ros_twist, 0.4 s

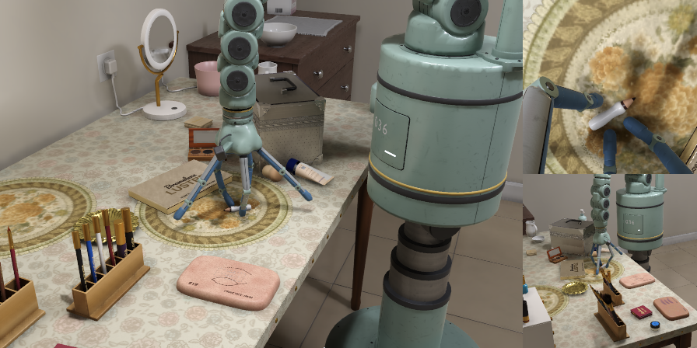R 436 -74 13, 0 0 -100, -10 -99 0, 32, tips 0 -23 191, 136 -44 168, 13 18 191, -13 18 192, -138 -45 166. Camera 782 927 623, -33 -83 -45, -93 36 1

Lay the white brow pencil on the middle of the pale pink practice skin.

twist: {linear: {x: 0.001, y: 0.000, z: -0.001}, angular: {x: 0.00, y: 0.00, z: 0.00}}
gripper: {position: 0.023}
thumb: {thumb_x: 0.000, thumb_y: 0.011, thumb_z: 0.001}
index: {index_x: -0.003, index_y: 0.001, index_z: 0.003}
middle: {middle_x: -0.007, middle_y: -0.008, middle_z: 0.000}
ring: {ring_x: 0.008, ring_y: -0.010, ring_z: 0.001}
little: {little_x: 0.000, little_y: 0.000, little_z: 0.000}
